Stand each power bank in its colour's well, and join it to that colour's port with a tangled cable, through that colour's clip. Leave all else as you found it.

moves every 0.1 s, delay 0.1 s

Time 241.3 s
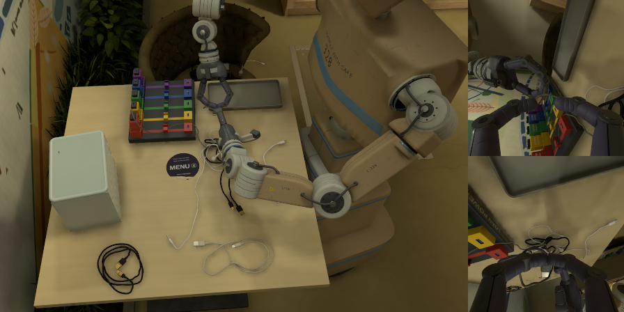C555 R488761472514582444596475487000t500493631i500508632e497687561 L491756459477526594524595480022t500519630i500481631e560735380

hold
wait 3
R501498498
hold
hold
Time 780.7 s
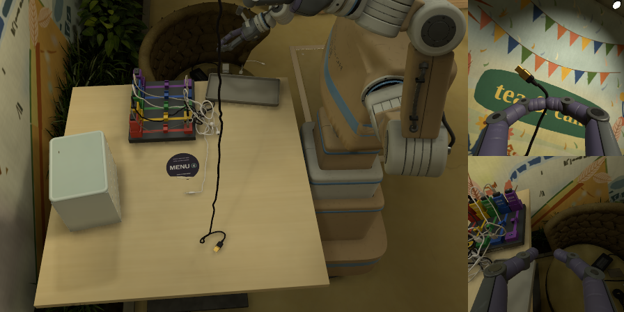C555 R490757539417555493508524597022t500480646i500519647e557714606 L496574373407464497513460591000t500506631i500494632e572644351

L511458503509503511500
L513458503509504512500
L514458503509505512500
L514458504509506512500
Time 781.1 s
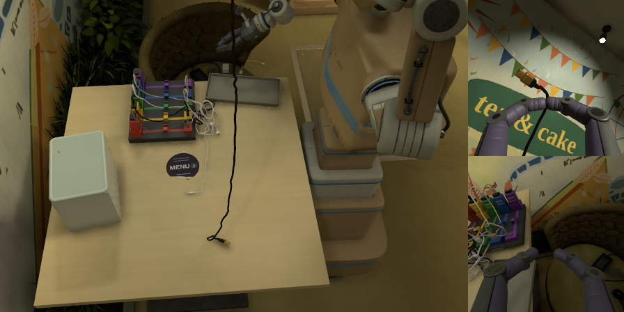C555 R490757539417555493508524597022t500480646i500519647e557713606 L500555374413450496525450583000t500506631i500494632e570639357

L514458505508507512500
L515458504508507511500
L515459504508507511500
L515460504508506511500
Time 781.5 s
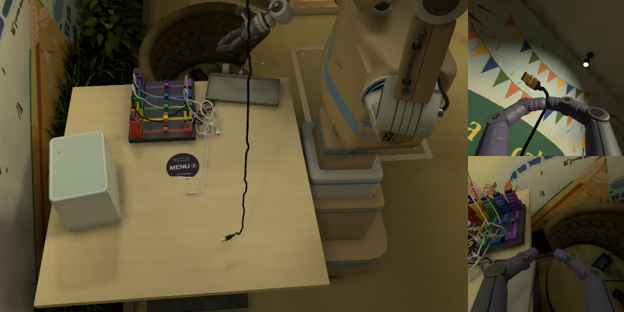C555 R490757539417555493508524597022t500480646i500519647e557713606 L506537376421438497541445573000t500506631i500494632e570633365

L513464504507506510500
L510472503505505508500
L507482502503503506500
L504491501502501503500
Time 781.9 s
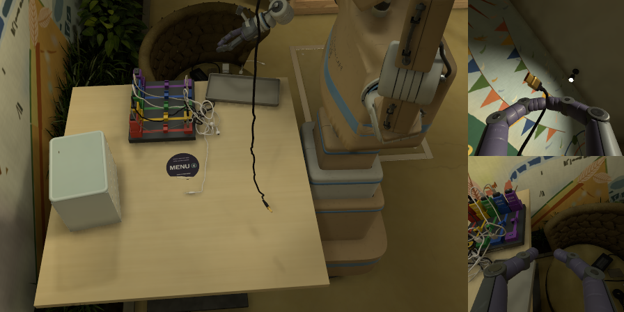C555 R490757539417555493508524597022t500480646i500519647e557713606 L511522377430429497555444562000t500506631i500494632e571627376

L503496500
hold
hold
hold
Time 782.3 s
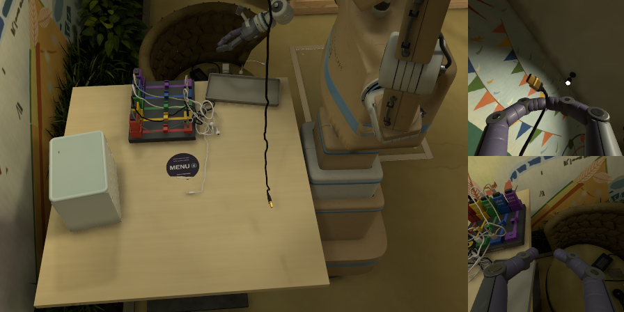C555 R490757539417555493508524597022t500480646i500519647e557713606 L512520378432427496557444561000t500506631i500494632e571626379

hold
L502499499
hold
hold
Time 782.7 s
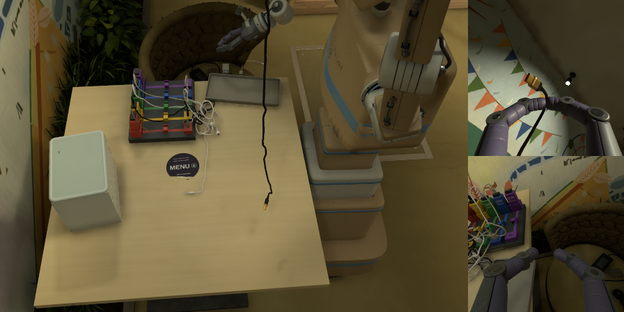C555 R490757539417555493508524597022t500480646i500519647e557713606 L512520377432427496557444561000t500506631i500494632e571626378

L502499499
hold
hold
hold
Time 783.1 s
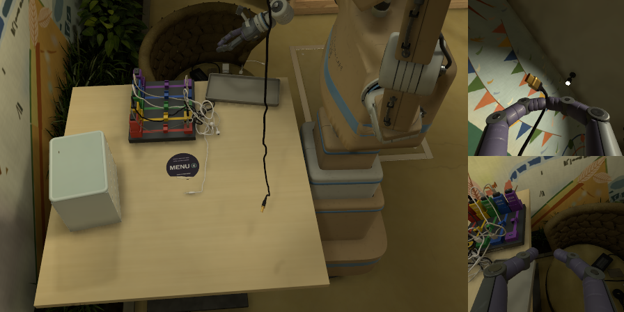C555 R490757539417555493508524597022t500480646i500519647e557713606 L512520377432427496557444561000t500506631i500494632e571626378

hold
hold
hold
hold
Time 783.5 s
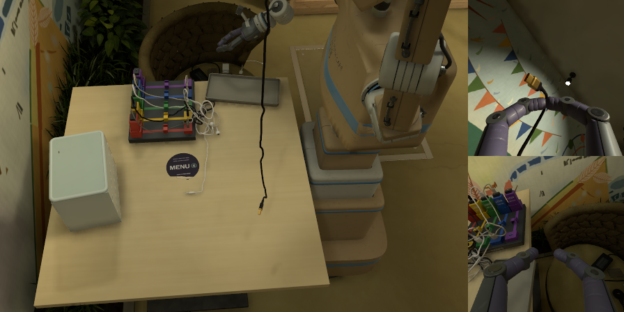C555 R490757539417555493508524597022t500480646i500519647e557713606 L512520377432427496557444561000t500506631i500494632e571626378

hold
hold
hold
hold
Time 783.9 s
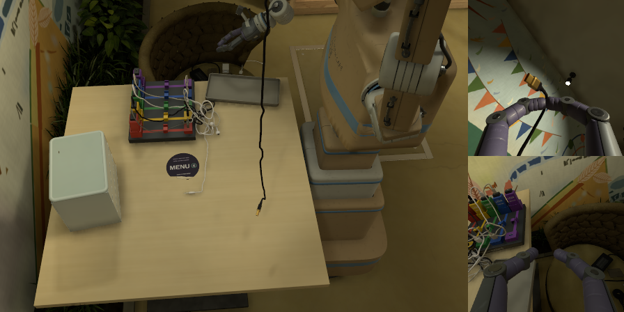C555 R490757539417555493508524597022t500480646i500519647e557713606 L512520377432427496557444561000t500506631i500494632e571626378

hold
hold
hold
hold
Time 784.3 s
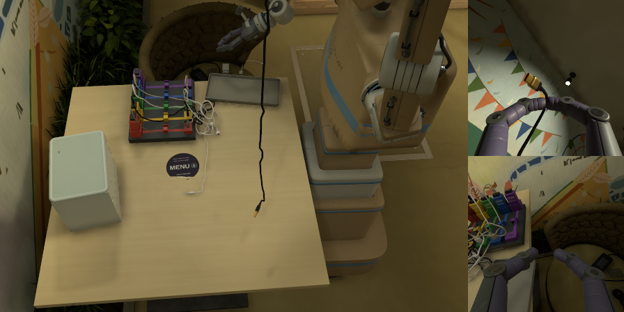C555 R490757539417555493508524597022t500480646i500519647e557713606 L512520377432427496557444561000t500506631i500494632e571626378

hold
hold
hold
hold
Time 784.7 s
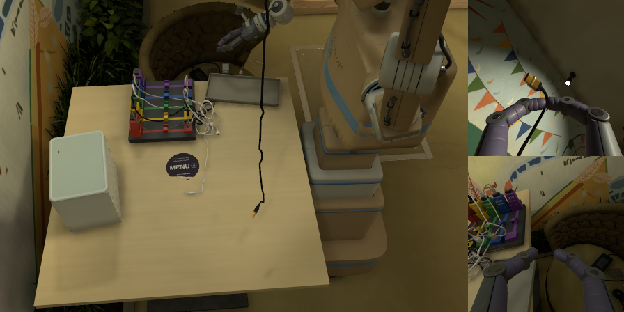C555 R490757539417555493508524597022t500480646i500519647e557713606 L512520377432427496557444561000t500506631i500494632e571626378

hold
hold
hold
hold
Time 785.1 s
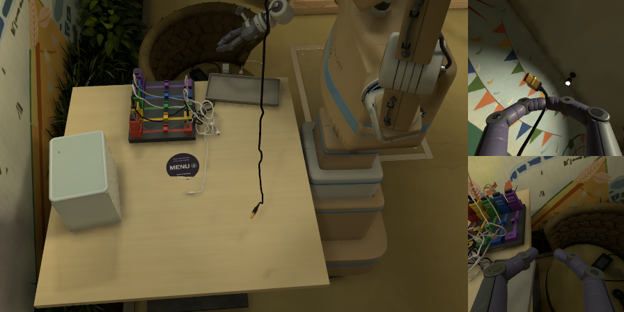C555 R490757539417555493508524597022t500480646i500519647e557713606 L512520377432427496557444561000t500506631i500494632e571626378

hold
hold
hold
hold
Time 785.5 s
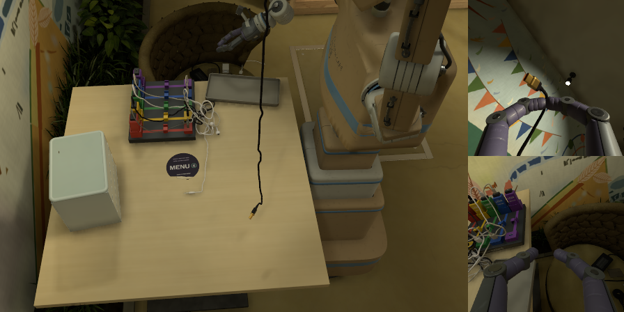C555 R490757539417555493508524597022t500480646i500519647e557713606 L512520377432427496557444561000t500506631i500494632e571626378

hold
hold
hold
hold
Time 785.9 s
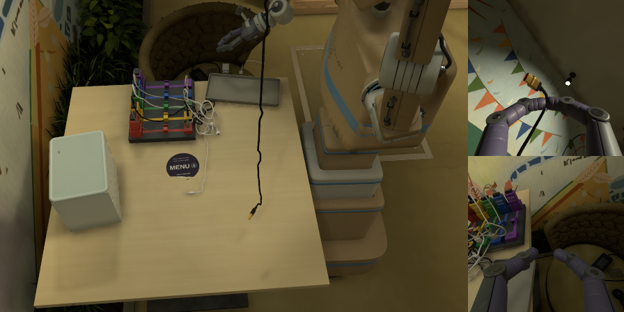C555 R490757539417555493508524597022t500480646i500519647e557713606 L512520377432427496557444561000t500506631i500494632e571626378

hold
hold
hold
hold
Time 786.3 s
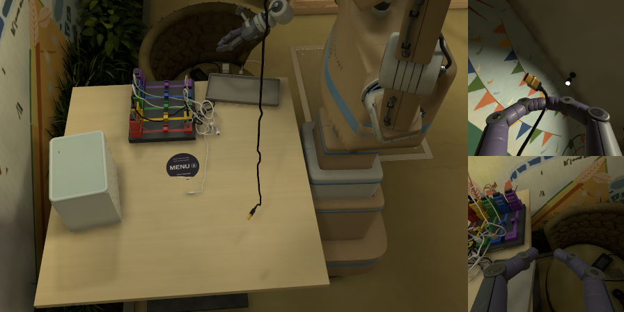C555 R490757539417555493508524597022t500480646i500519647e557713606 L512520377432427496557444561000t500506631i500494632e571626378

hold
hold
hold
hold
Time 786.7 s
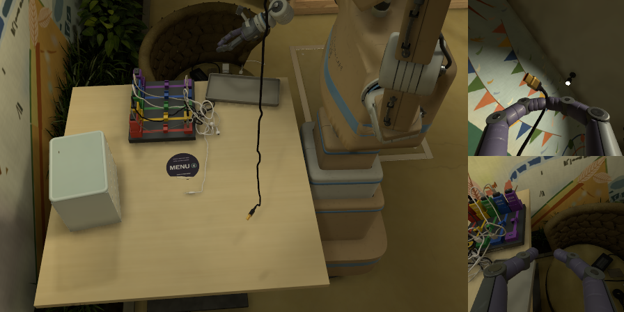C555 R490757539417555493508524597022t500480646i500519647e557713606 L512520377432427496557444561000t500506631i500494632e571626378

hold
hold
L504502497500498500500
L507506495500497500500
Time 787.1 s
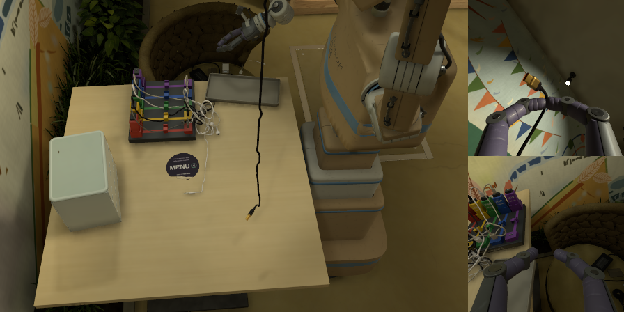C555 R490757539417555493508524597022t500480646i500519647e557713606 L512520377432427496557444561000t500506631i500494632e571626378

L511511491499495500500
L513516487499493500500
L515518486499491500500
L516519486498491500500
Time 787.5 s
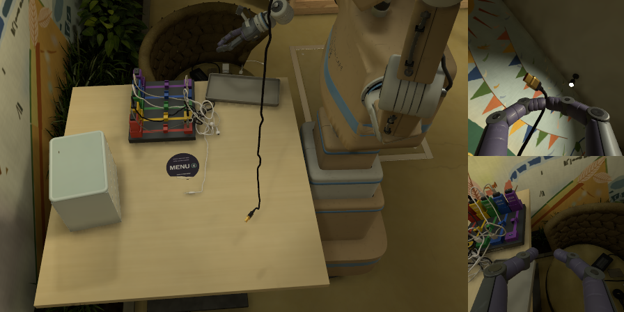C555 R490757539417555493508524597022t500480646i500519647e557713606 L515525373432427492552445565000t500506631i500494632e571631368

L516519486498491500500
L516519486499491500500
L516519486499491500500e499516481
L517518486498491500500e498516483
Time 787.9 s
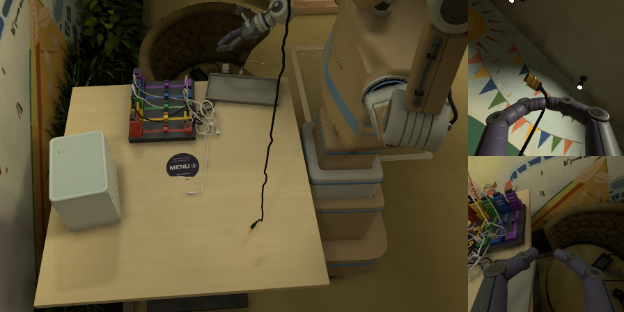C555 R490757539417555493508524597022t500480646i500519647e557713606 L521534367434426484542446573000t500506631i500494632e572638357

L515518486498491500500
L514519487499491500500
L510521490499492498500
L504523493499495495500
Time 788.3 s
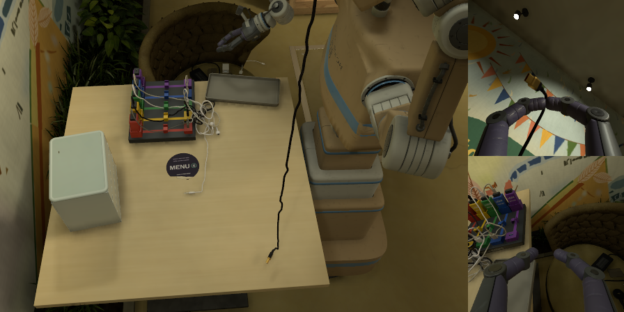C555 R490757539417555493508524597022t500480646i500519647e557714606 L527542361437426477533448579000t500506631i500494632e573645350

L496526498498497492500e497508494
L489529502498499489500
L484529504499500488500
L483530505499500487500
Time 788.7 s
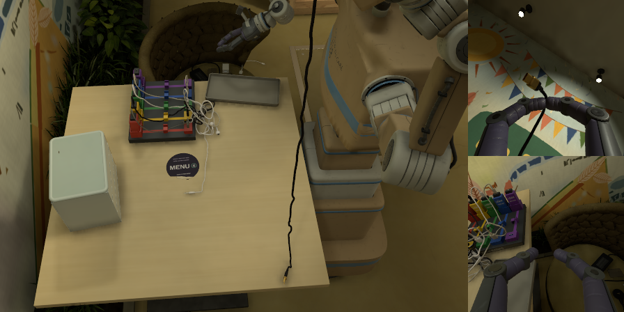C555 R490757539417555493508524597022t500480646i500519647e558715606 L526556359431432475521448583000t500506631i500494632e573649346

L483530505498501487500
L483530505498501487500
L483530505499501487500e503500499
Re499497501 L483531505498501487500e506501498
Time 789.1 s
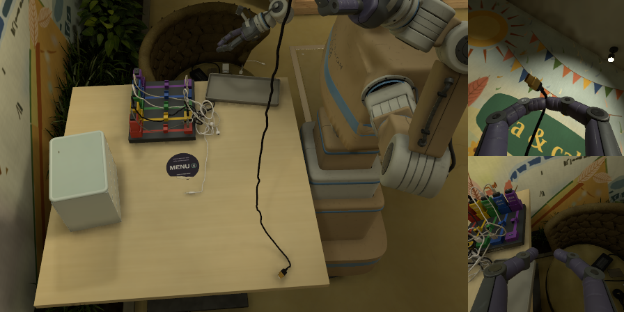C555 R490757539417555493508524597022t500480646i500519647e558715606 L517570361420445477512448584000t500506631i500494632e573650345

L481534504498502486500e506504496
L479536502498504485500e505507494
L477539502496506484500e503511492
L475542501496508484500e503514491
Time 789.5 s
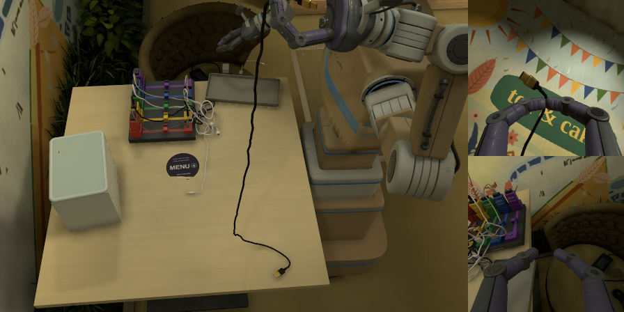C555 R490757539417555493508524597022t500480646i500519647e557714606 L509584363411459481505449586000t500506631i500494632e575652343

L474543501496508483500e503514491
L474544501496508483500e500513493
L475543503497509484500
L477543505497510484500
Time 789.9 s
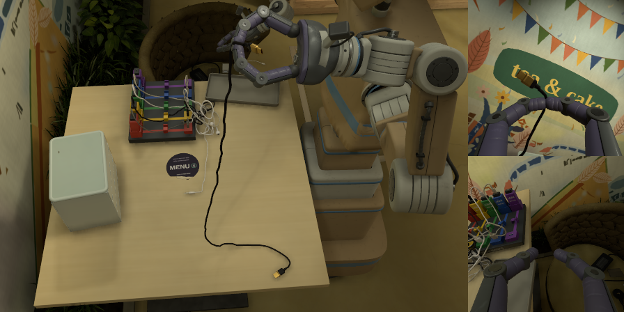C555 R490757539417555493508524597022t500480646i500519647e558714606 L496606364401484494502454589000t500506631i500494632e576658340

L483542511499511485500
L488543516501513485500
L491543520503514485500
L493544524504515485500e503510495
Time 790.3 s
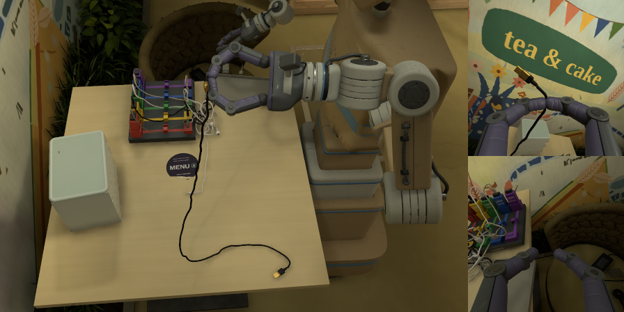C555 R490757539417555493508524597022t500480646i500519647e558714606 L487626369401507511507455589000t500506631i500494632e574664338

L495544525505516486500e504510495
L497543524505516486500
L501544524505515485500
L507543525506515485500
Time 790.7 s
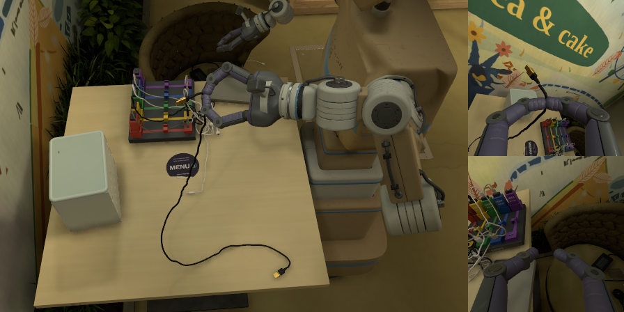C555 R490757539417555493508524597022t500480646i500519647e558715606 L485644378408524531515448584000t500506631i500494632e575669336

L513541525507515485500
L516541525507515484500
L518543525507515484500
L517542524508514484500
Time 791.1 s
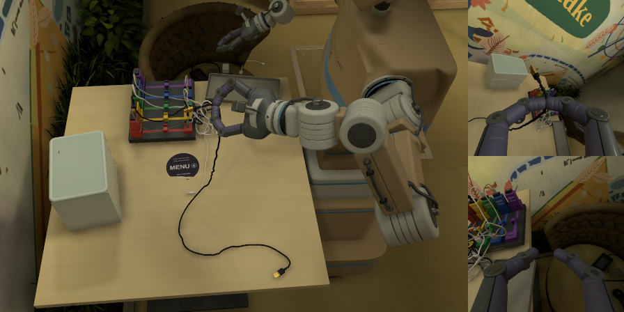C555 R490757539417555493508524597022t500480646i500519647e558715606 L489664390425540553520437575000t500506631i500494632e575675334

L517539523508513485500
L516536522507513486500
Re498497500 L512527517505510489500
L508518511503507493500
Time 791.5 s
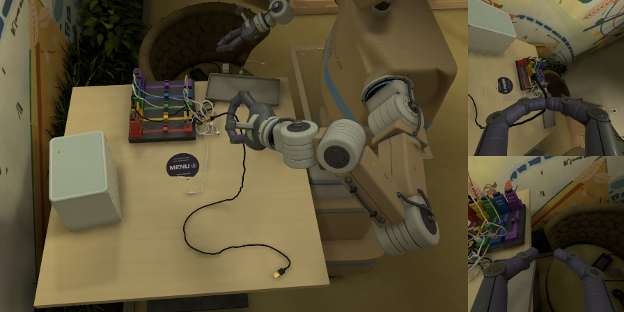C555 R490757539417555493508524597022t500480646i500519647e558715606 L498684401450549572517424563000t500506631i500494632e576680332

L504508505501503497500
L502501502
hold
hold
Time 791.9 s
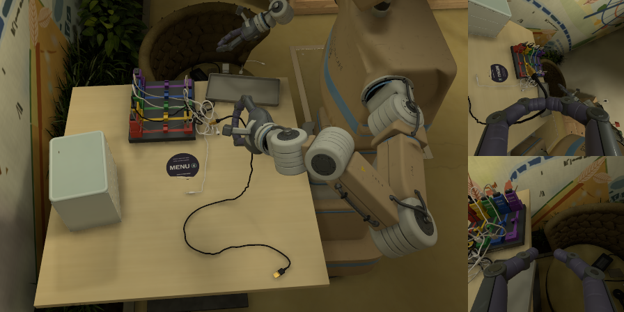C555 R490757539417555493508524597022t500480646i500519647e557714606 L500690404458550576516421560000t500506631i500494632e576682332

hold
hold
L501498501
hold
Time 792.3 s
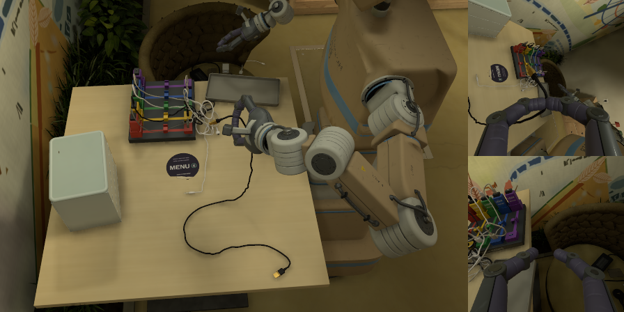C555 R490757539417555493508524597022t500480646i500519647e557714606 L500690404458550576516422560000t500506631i500494632e576682332

hold
hold
hold
hold
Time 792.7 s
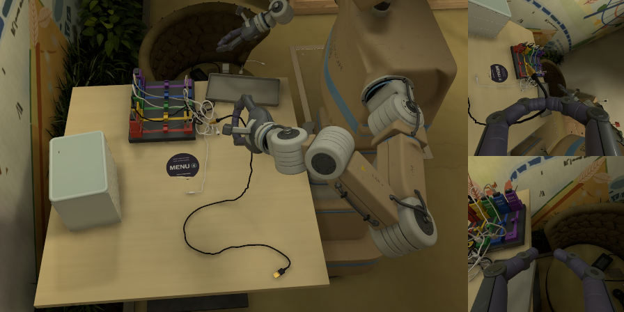C555 R490757539417555493508524597022t500480646i500519647e557714606 L500690404458550576516422560000t500506631i500494632e576681332

L503504504500501497500
L507511508499501494500
L511519514498501491500
L515527518498502488500
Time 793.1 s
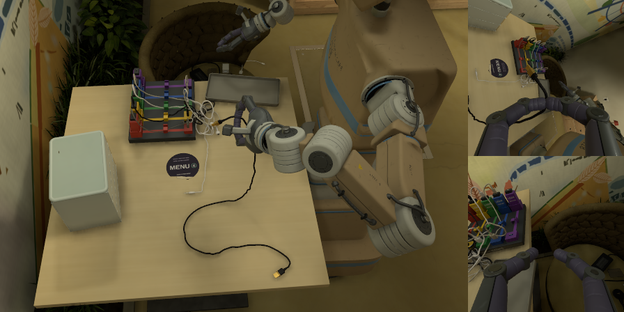C555 R490757539417555493508524597022t500480646i500519647e557714606 L501693407462553576511421561000t500506631i500494632e575681333

L518532521498503485500
L519534522498503484500
L519536522497503483500
L519535521497503484500
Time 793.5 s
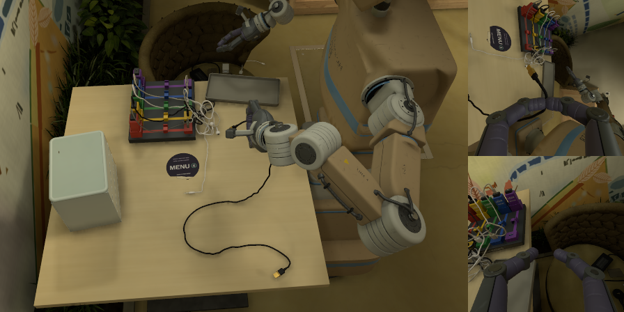C555 R490757539417555493508524597022t500480646i500519647e557714606 L509708416478563575496423563000t500506631i500494632e571682334

L519535523497503484500e481499506
L519536523497502483500
L518535523496500484500
L517534524495498485500
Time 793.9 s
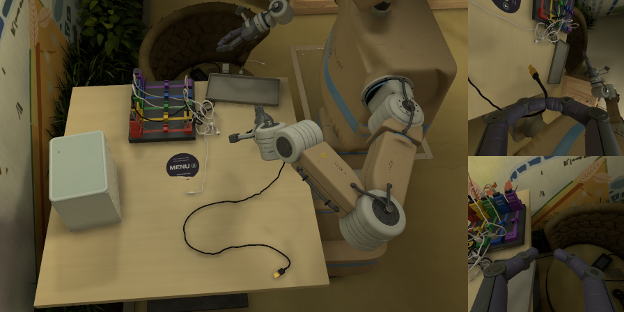C555 R490757539417555493508524597022t500480646i500519647e557714606 L518725425497570572479430568000t500506631i500494632e563682336

L515534526492494485500
L513534528489490485500
L511534529487488486500
L511534531486487486500
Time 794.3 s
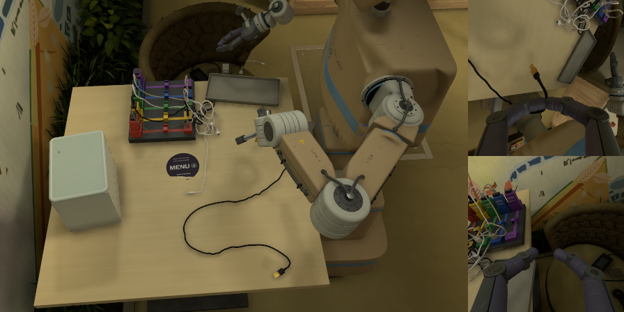C555 R490757539417555493508524597022t500480646i500519647e557714606 L524739435507577563461444573000t500506631i500494632e549684344

L510533530486486487500e457500542
L509533529486486487500
L506530526486487490500
L501528523487488494500
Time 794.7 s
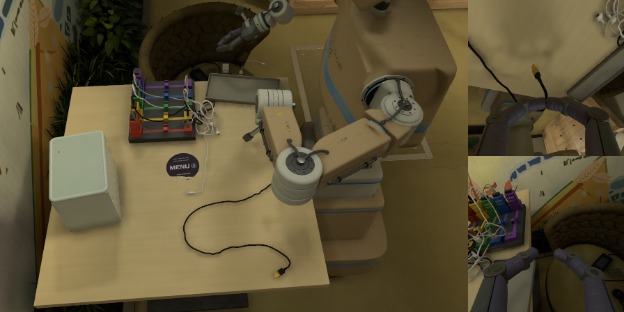C555 R490757539417555493508524597022t500480646i500519647e557714606 L528755448513587547437470572000t500506631i500494632e531685362

L495525518488489498500
L492524515488490501500
L490520513490492503500
L490518512490493504500
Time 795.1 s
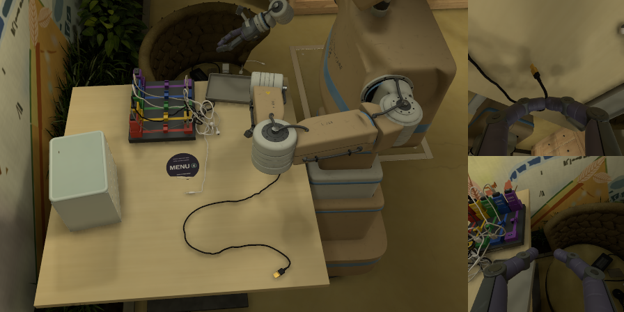C555 R490757539417555493508524597022t500480646i500519647e557714606 L526768457510595530424488563000t500506631i500494632e521688382

L492514508492495503500
L496508504495496502500
L499504501
hold
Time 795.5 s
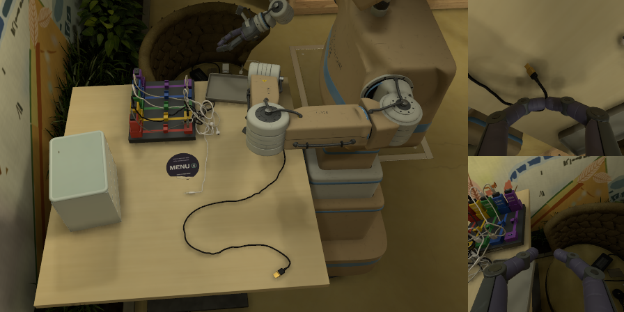C555 R490757539417555493508524597022t500480646i500519647e557714606 L523774460505598520420492559000t500506631i500494632e518689395

hold
hold
hold
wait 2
L501499498
